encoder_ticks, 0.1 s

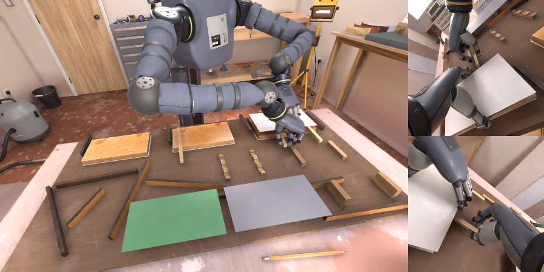R joints 63 50 -81 107 61 -48 16, 526 -140 45, 0 0 -100, 72 70 0, 10, tips 15 33 125, 24 58 126, 6 58 126, -10 40 66, -22 39 59. L joints 68 26 -93 113 36 -64 57, 454 -32 42, 0 0 -100, -78 63 0, 96, tips 16 19 119, 21 -115 119, 4 -113 121, -13 -114 117, -28 -106 101. Torso joints 634. Base. Camera 669 -673 482, -55 55 -63, 74 67 -6
2767,2621,1131,3261,2739,1503,2227,10,15,33,125,24,58,126,6,58,126,-10,40,66,-22,39,59,2824,2348,991,3336,2461,1324,2698,96,16,19,119,21,-115,119,4,-113,121,-13,-114,117,-28,-106,101,634,0,0,2048

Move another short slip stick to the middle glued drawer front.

2767,2621,1131,3261,2739,1503,2226,0,16,42,122,23,52,124,6,54,124,-10,40,66,-21,39,59,2824,2348,991,3336,2461,1323,2698,96,15,18,119,21,-112,121,4,-113,121,-12,-114,118,-28,-107,101,634,0,0,2048
